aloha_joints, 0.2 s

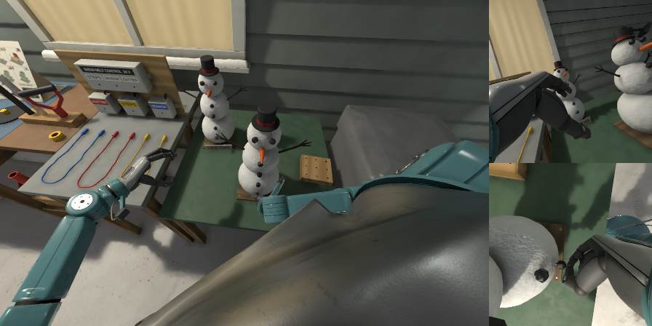R joints 4 45 -55 126 -1 -81 -128, 318 -220 94, 85 8 -52, -48 -25 -84, 0, tips 18 40 106, 20 51 107, 7 45 63. L joints 35 22 -40 77 113 -40 -54, 511 2 239, -1 -76 -65, -58 53 -62, 85, tips 15 3 125, 21 -97 125, 4 -96 125. Torso joints 356. Base. Head -33 54. Camera 113 -40 703, 49 -32 -81, -55 -84 0
[0.616, 0.386, -0.704, 1.350, 1.970, -0.702, -0.950, 0.88, 0.015, 0.003, 0.125, 0.021, -0.097, 0.125, 0.004, -0.096, 0.125, 0.066, 0.779, -0.969, 2.195, -0.013, -1.409, -2.237, 0.00, 0.018, 0.040, 0.106, 0.020, 0.051, 0.107, 0.007, 0.045, 0.063, 0.356, 0.000, 0.000, 0.000, -0.577, 0.942]

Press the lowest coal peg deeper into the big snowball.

[0.616, 0.387, -0.704, 1.350, 1.970, -0.702, -0.950, 0.89, 0.015, 0.003, 0.124, 0.021, -0.097, 0.126, 0.004, -0.096, 0.125, 0.053, 0.763, -0.986, 2.218, -0.043, -1.439, -2.227, 0.00, 0.018, 0.042, 0.105, 0.020, 0.049, 0.107, 0.007, 0.044, 0.066, 0.356, 0.000, 0.000, 0.000, -0.575, 0.942]
